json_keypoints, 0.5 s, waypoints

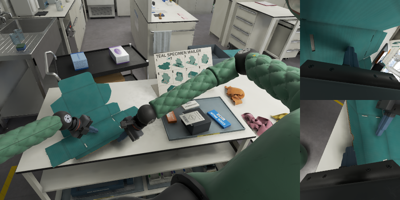R 646 126 48, 21 59 -78, 85 29 45, 0. L 779 228 16, 18 -62 -76, 19 -74 65, 0. Base. Camera 43 235 774, 72 -32 -62, -39 -92 2
{"right": {"points": [620.4, 54.6, 141.5, 637.3, 123.1, 43.9, 654.2, 128.9, 52.9]}, "left": {"points": [757.9, 303.2, 107.1, 781.3, 220.9, 22.3, 777.5, 235.6, 9.3]}, "base": [0.0, 0.0, 0.000]}

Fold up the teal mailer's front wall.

{"right": {"points": [637.2, 59.3, 156.7, 654.2, 128.3, 59.6, 671.1, 134.0, 68.6]}, "left": {"points": [756.0, 300.8, 99.1, 777.7, 218.7, 13.7, 773.7, 233.7, 0.6]}, "base": [-0.1, 0.0, 0.000]}
